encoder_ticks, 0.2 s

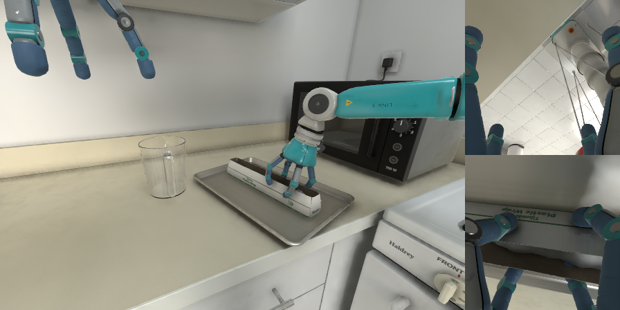R joints 46 60 -50 83 -98 68 57, 527 -352 44, 17 24 -96, -85 52 -2, 62, tips 0 -39 122, 44 0 123, 0 37 123, -38 0 123. L joints 101 30 -68 88 -76 98 -9, 419 21 309, 0 0 -100, 0 -100 0, 126, tips 0 73 123, 73 0 123, 0 -73 123, -73 0 123. Torso joints 549. Camera 161 -39 294, 86 -39 -34, -41 -91 0
2572,2728,1474,2991,930,2823,2698,62,0,-39,122,44,0,123,0,37,123,-38,0,123,3198,2393,1275,3053,1182,3157,1940,126,0,73,123,73,0,123,0,-73,123,-73,0,123,549

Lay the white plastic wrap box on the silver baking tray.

2573,2732,1477,2996,933,2825,2700,70,0,-45,123,49,0,123,0,44,123,-45,0,123,3198,2393,1275,3053,1182,3157,1940,126,0,73,123,73,0,123,0,-73,123,-73,0,123,549
